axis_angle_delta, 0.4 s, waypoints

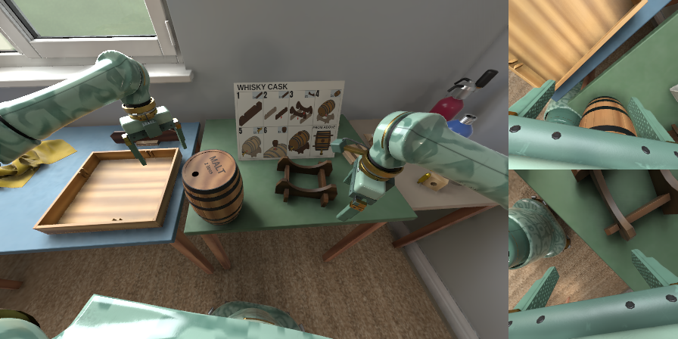R 430 -196 918, 3 6 -100, 95 -32 1, 110. L 494 330 949, -10 -5 -99, 71 -71 -3, 110. Base. Head 8 50. Camera 168 11 1306, 64 9 -77, 14 -99 0

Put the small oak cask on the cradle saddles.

right position: -2.1 9.6 -0.8; rotation: 0.71 -0.35 -0.61 12.2
left position: 1.6 -8.3 -3.2; rotation: -0.42 0.60 -0.69 18.1
base: 0.0 0.0 0.0
